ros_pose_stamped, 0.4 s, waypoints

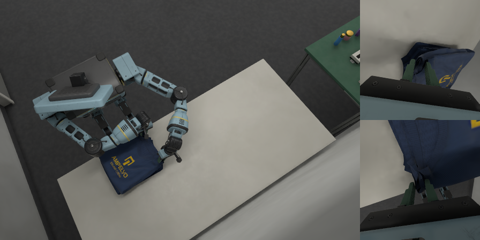R 358 139 93, -1 -19 -98, -2 -98 19, 26. L 574 151 89, 0 -54 -84, 1 -84 54, 26. Base. Camera 953 156 1623, -33 14 -93, 52 86 -5
right_pose: {position: {x: 0.3585, y: 0.1385, z: 0.0935}, orientation: {x: 0.995, y: -0.011, z: -0.005, w: 0.097}}
right_gripper: {position: 0.0261}
left_pose: {position: {x: 0.5742, y: 0.1514, z: 0.0890}, orientation: {x: 0.960, y: 0.007, z: -0.001, w: 0.280}}
left_gripper: {position: 0.0262}
base: {forward: 0.0000, left: 0.0000, turn_left: 0.000}

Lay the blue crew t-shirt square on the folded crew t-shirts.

right_pose: {position: {x: 0.3585, y: 0.1599, z: 0.1009}, orientation: {x: 1.000, y: -0.010, z: -0.006, w: 0.024}}
left_pose: {position: {x: 0.5741, y: 0.1731, z: 0.0964}, orientation: {x: 0.976, y: 0.003, z: -0.003, w: 0.219}}
